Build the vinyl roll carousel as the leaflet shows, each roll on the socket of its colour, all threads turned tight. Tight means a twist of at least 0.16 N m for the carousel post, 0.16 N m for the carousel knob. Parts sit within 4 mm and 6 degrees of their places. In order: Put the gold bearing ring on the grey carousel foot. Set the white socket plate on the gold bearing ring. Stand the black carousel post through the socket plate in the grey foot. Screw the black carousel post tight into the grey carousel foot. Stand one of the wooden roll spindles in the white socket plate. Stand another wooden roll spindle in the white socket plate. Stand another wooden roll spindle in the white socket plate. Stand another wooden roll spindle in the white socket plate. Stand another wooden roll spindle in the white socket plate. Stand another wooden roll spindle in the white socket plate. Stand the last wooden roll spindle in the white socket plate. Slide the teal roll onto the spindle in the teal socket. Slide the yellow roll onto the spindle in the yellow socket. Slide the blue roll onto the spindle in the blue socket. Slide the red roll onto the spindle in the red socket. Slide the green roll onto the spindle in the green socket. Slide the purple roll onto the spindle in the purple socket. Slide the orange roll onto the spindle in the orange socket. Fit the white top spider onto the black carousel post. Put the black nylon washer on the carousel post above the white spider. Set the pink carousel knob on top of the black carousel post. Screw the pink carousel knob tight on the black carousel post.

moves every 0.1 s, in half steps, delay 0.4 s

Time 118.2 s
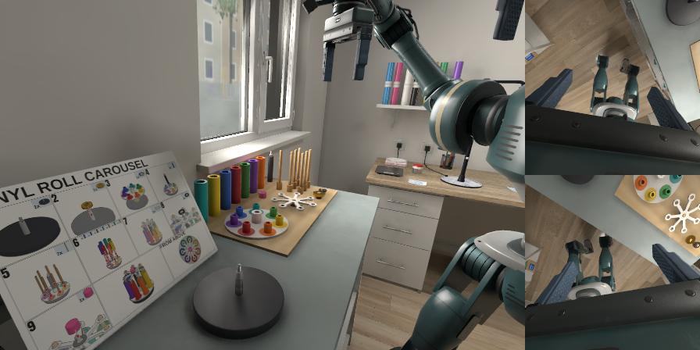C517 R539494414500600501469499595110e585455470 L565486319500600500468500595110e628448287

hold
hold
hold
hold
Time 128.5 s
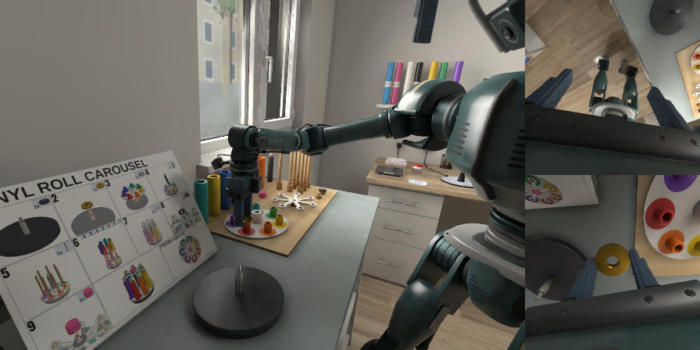C517 R489582410500600500527500596047e542537467 L552486326500600500468500595110e617448293

R494494396499474503500
R499494409500476500500
R503496431500482500500
R503498454498490501500
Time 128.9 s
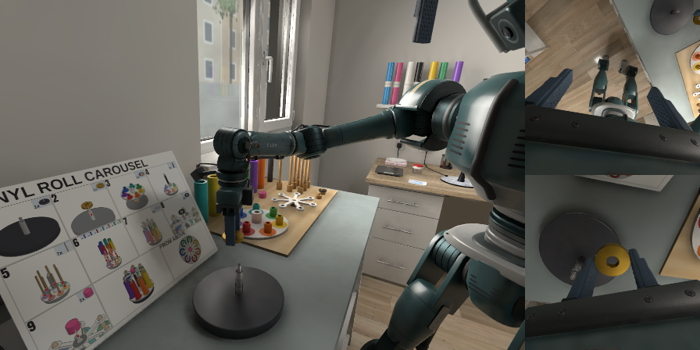C517 R485581383500600500503500600047e534535441 L552486326500600500468500595110e617448293

R503498478498494501500
R502498493500498500500
hold
R501500502
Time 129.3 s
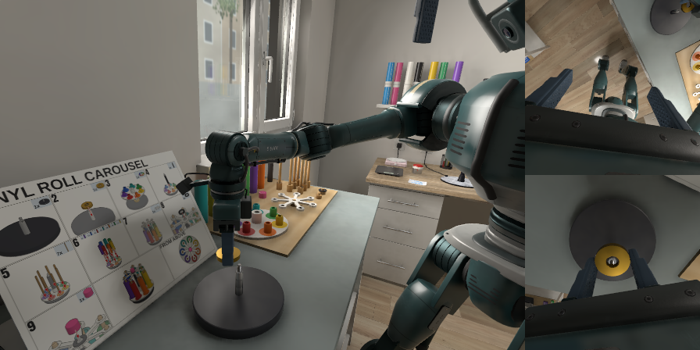C517 R485580369500600500490500599047e534532428 L552486326500600500468500595110e617448293

hold
R511506507
R522512509
R525520510
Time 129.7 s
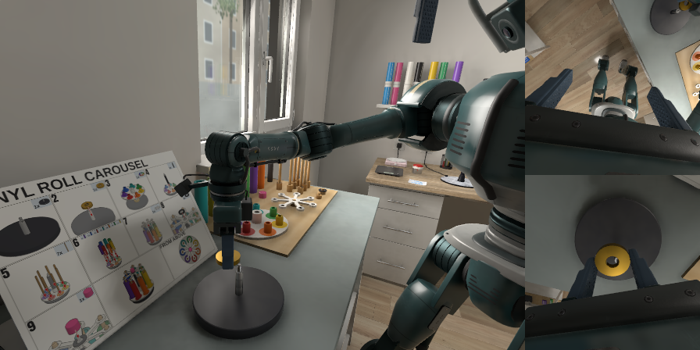C517 R486580367500600500489500599047e534531425 L552486326500600500468500595110e617448293

R522524509502500499500
R515526505
R505522502
R500514500
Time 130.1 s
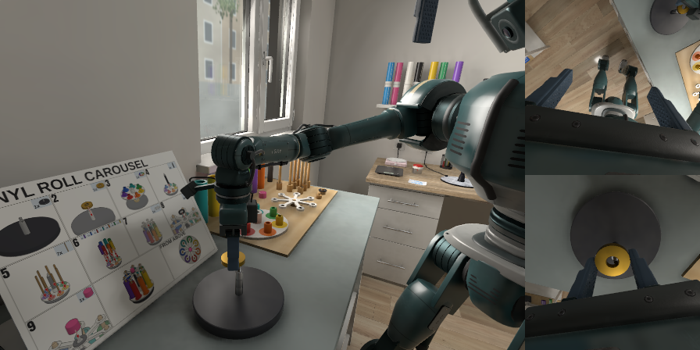C517 R489582368500600500489500599047e534533428 L552486326500600500468500595110e617448293

hold
hold
hold
R499508498501500502500
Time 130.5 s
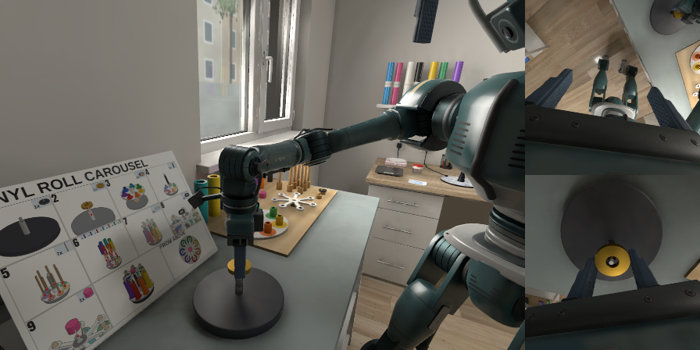C517 R491587369500600501489500599047e535537430 L552486326500600500468500595110e617448293

R497518499
R500532500e508520497
R500538500
R500544500
R500540500
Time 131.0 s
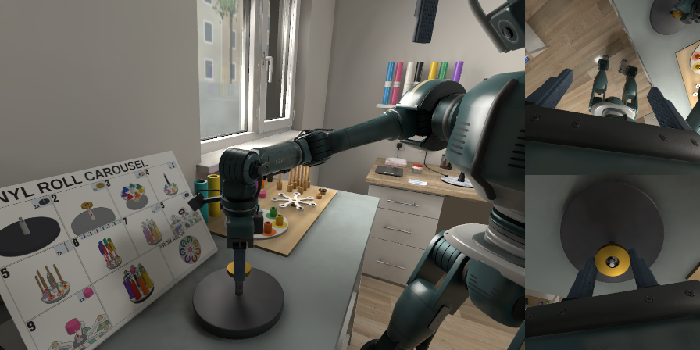C517 R491589369500600501488499599047e535537430 L552486326500600500468500595110e617448293

R500534500
R500524500
R500512500
R500504500
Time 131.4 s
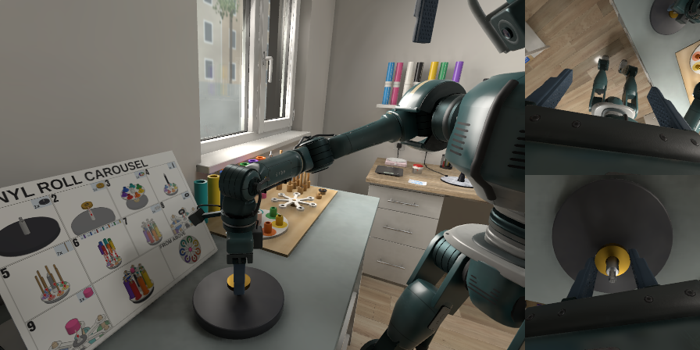C517 R491598369500600501489499599047e536541429 L552486326500600500468500595110e617448293

hold
hold
R500502500500500500513
hold
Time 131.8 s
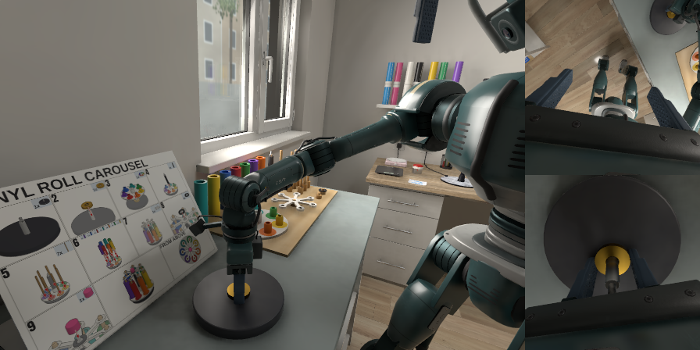C517 R491601369500600501488499599047e537543428 L552486326500600500468500595110e617448293

hold
hold
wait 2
R500486500
R501470502
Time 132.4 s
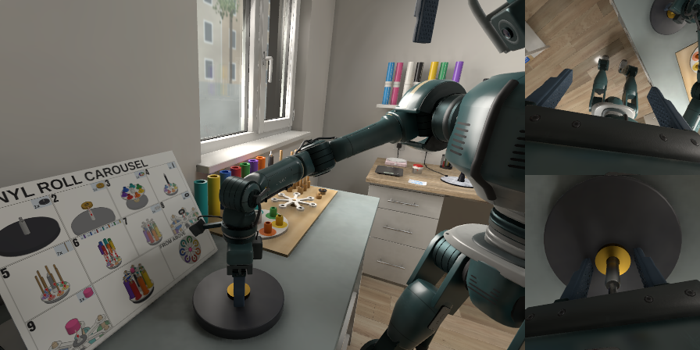C517 R491601369499600501488499599060e537543428 L552486326500600500468500595110e617448293

R505450507
R512440517
R523444534498502501500
R534460554
R540484575500504500500
R539500590501504497497e521516594
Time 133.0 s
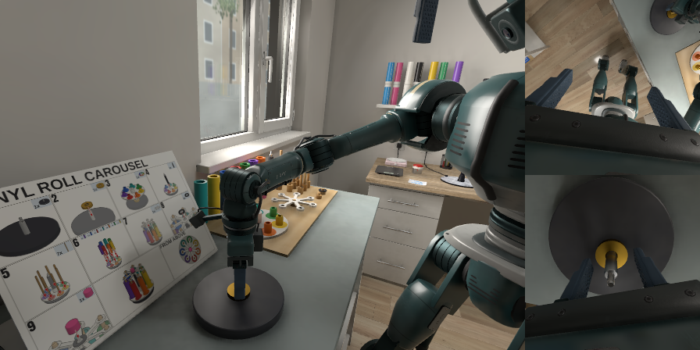C517 R491596369499600501489499599060e536541430 L552486326500600500468500595110e617448293

R531508597
R526510601502502499500
R518508602500504500500
R511508602500504500500
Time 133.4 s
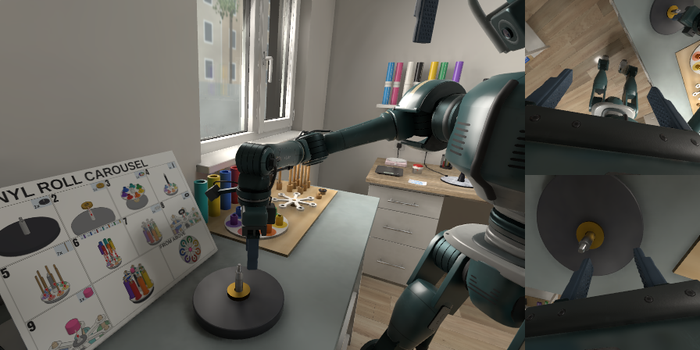C517 R498587380498600500490500600060e536540446 L552486326500600500468500595110e617448293

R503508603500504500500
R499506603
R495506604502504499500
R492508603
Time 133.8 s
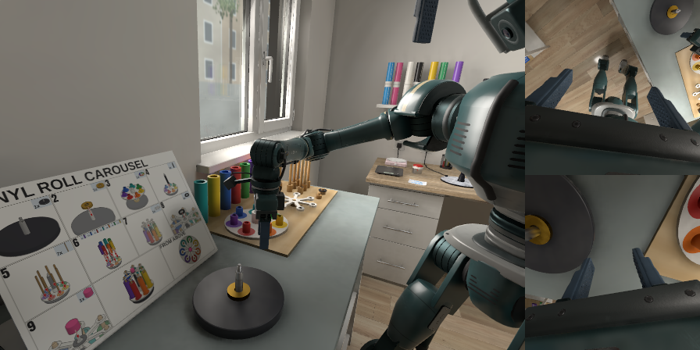C517 R503589402499600500493500600057e543541467 L552486326500600500468500595110e617448293

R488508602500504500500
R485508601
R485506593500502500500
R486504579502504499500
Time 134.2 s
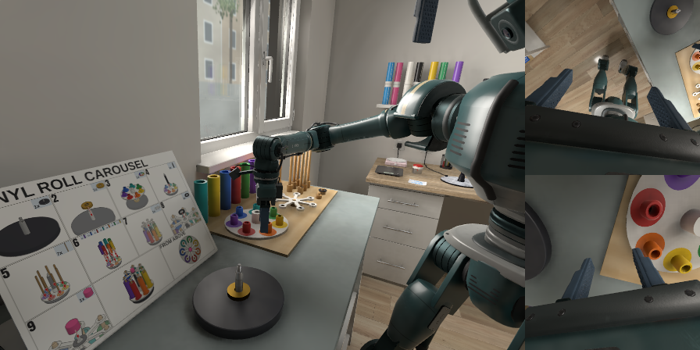C517 R503590424499600500495500600057e552537483 L552486326500600500468500595110e617448293

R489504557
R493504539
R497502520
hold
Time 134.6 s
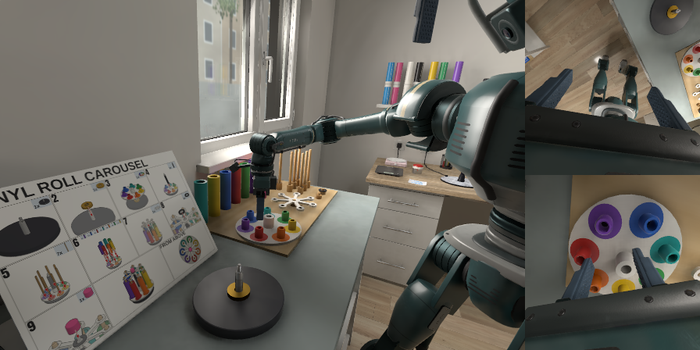C517 R500592448499600500498500600057e561531494 L552486326500600500468500595110e617448293

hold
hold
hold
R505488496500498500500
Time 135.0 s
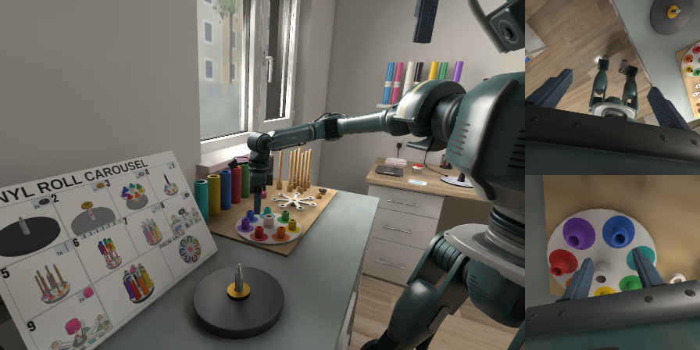C517 R499593455500600501499499600057e562530495 L552486326500600500468500595110e617448293

R513478489500496500500
R530488478500492500500
R543506472500488500500
R540514475499488498500
R529514481499490498500
R516508490
